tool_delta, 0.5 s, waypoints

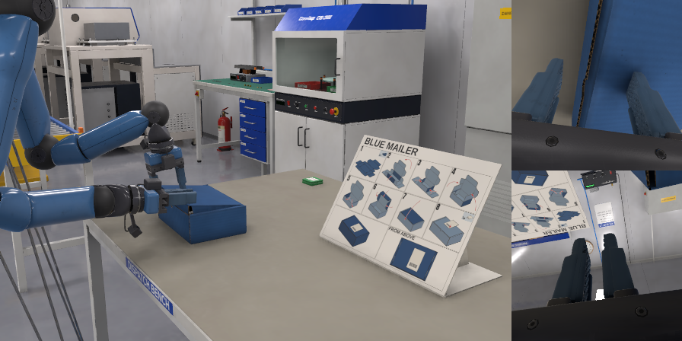R -169 395 1319, 89 9 46, -46 -3 89, 16. L -246 435 1498, 12 99 7, 86 -14 49, 65. Base. Camera 1342, 0 24 97, 100 1 0

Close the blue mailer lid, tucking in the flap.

R500500500 L500495525510501500499 B500500500
